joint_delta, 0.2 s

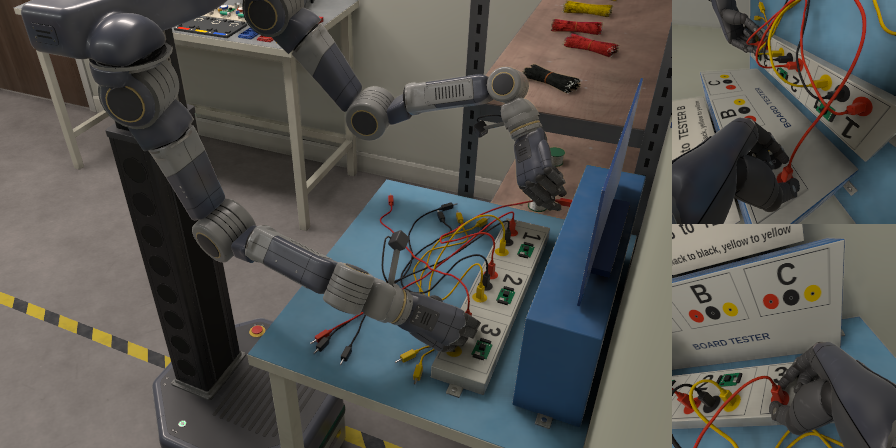R joints -15 23 30 70 38 -51 1, 623 -116 47, 21 73 -65, 96 -26 2, 9, tips 15 30 124, 16 64 126, 6 44 74, -10 40 66, -21 39 59. L joints 6 48 -3 59 32 -72 -114, 705 181 136, 70 19 -69, -1 97 25, 11, tips 16 -28 124, 15 -65 125, 6 -43 74, -10 -41 65, -21 -39 60. Torso joints 612. Base. Camera 850 -964 896, -39 70 -59, 89 45 -5

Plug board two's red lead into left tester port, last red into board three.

R500500500501500500500500t500499500i500500500m500500500r500500500l500500500 L498516500471502513494501t500500500i500501500m500500500r500500500l500500500 B500500500
